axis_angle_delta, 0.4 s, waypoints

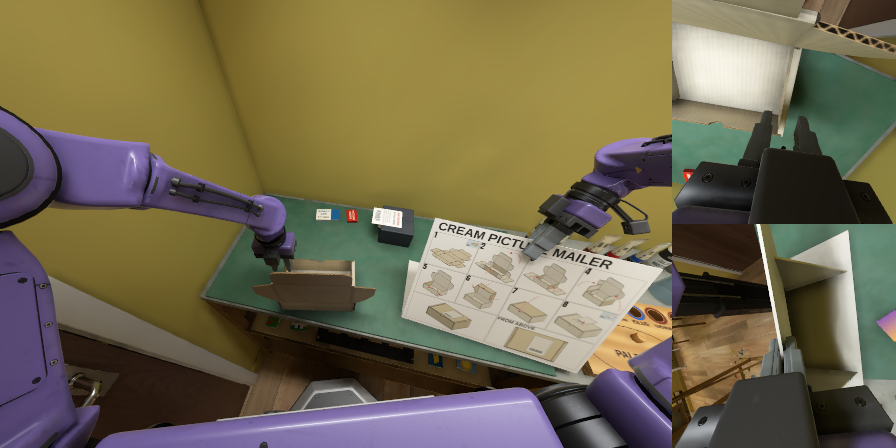R 356 -448 1111, -29 50 -81, 80 -34 -50, 7. L 451 113 967, 0 -1 -100, 12 99 -1, 30. Base. Head -5 50. Camera 127 -8 1518, 64 -6 -77, -9 -100 0

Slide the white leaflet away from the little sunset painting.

right position: -5.5 2.0 0.2; rotation: -0.07 0.10 0.99 5.1; gripper: 0.4
left position: 0.0 0.1 0.0
base: 0.0 0.0 0.0
